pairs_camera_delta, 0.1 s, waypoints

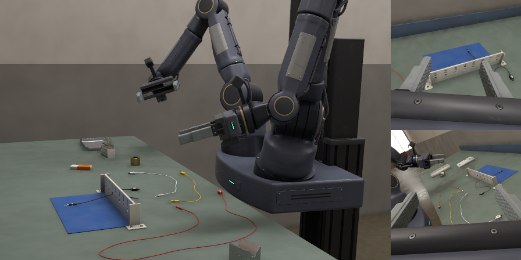R -120 -117 1640, 3 24 -97, -96 29 4, 110. L -23 15 1151, -96 28 4, 1 -11 99, 69. Camera 397, 2 -98 -17

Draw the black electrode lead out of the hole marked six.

R: position x=+0 y=+0 z=-1 | L: position x=-32 y=+13 z=+20 rotation rx=+1.5 ry=-1.3 rz=-9.5 grip=-22
